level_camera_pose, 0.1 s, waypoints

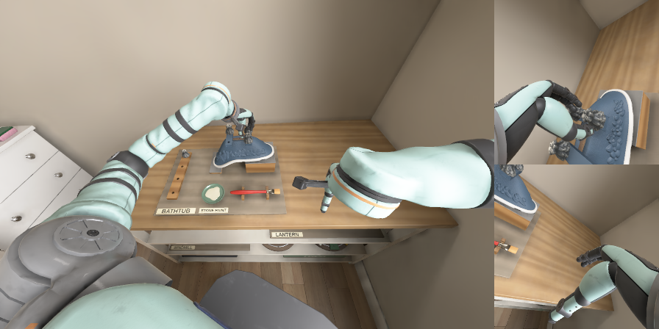R 174 353 213, 0 100 0, 45 0 89, 81, tips 13 -10 103, 18 89 104, 3 90 105. L -25 372 484, 2 100 9, -59 9 -81, 35, tips 12 -16 105, 17 -63 105, 4 -63 105. Base. Head 27 42. Camera 581, -5 75 66, 100 6 0
R543588303500600500545500589081t500500500i500500500m500500500 L494593371502600509441509419035t500500500i500500500m500500500 B500500500 E500500

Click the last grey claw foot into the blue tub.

L478591375502600509442509419036t500502499m499500500 B500501499 E495501
